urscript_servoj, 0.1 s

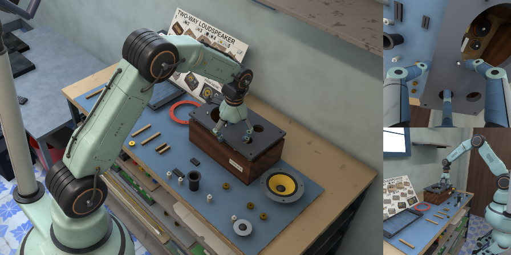R joints 4 29 93 2 49 6, 526 -32 154, 3 1 -100, 98 -19 3, 73, tips 0 -42 146, 39 24 146, -40 23 146. Torso joints 288. Base. Camera -233 -644 1115, 49 52 -70, 73 -68 0
servoj([0.0681, 0.5044, 1.6314, 0.0319, 0.8545, 0.1058])
rq_move(123)
set_thumb([0.000, -0.042, 0.146])
set_index([0.039, 0.024, 0.146])
set_middle([-0.040, 0.023, 0.146])
set_torso([0.288])
set_base([0.000, 0.000, 0.0000])

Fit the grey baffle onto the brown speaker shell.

servoj([0.0679, 0.5171, 1.6455, 0.0370, 0.8197, 0.1012])
rq_move(150)
set_thumb([0.000, -0.018, 0.139])
set_index([0.002, 0.006, 0.131])
set_middle([-0.002, 0.007, 0.132])
set_base([0.000, 0.000, -0.0001])
